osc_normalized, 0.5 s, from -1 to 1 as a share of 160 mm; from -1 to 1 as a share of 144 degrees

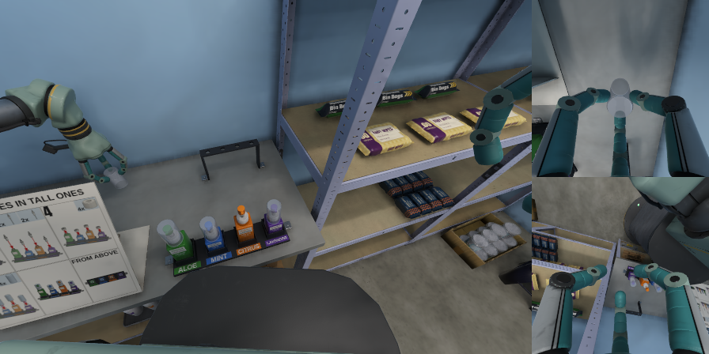R 228 -218 1315, 0 0 -100, -8 100 0, 45, tips 0 -31 147, 26 15 146, -26 15 146. L 517 493 965, 0 0 -100, 70 72 0, 32, tips 0 24 145, 22 -12 145, -20 -12 145. Base. Camera 102 4 1446, 65 2 -76, 4 -100 0

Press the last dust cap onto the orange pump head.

[0.002, -0.001, -0.001, 0.000, 0.000, 0.000, 0.37, 0.000, 0.000, 0.000, 0.000, 0.000, 0.000, 0.000, 0.000, 0.000, -0.266, -0.775, 0.297, -0.001, 0.001, -0.035, 0.76, 0.000, 0.000, 0.000, 0.000, 0.000, 0.000, 0.000, 0.000, 0.000, 0.000, 0.000, 0.000]
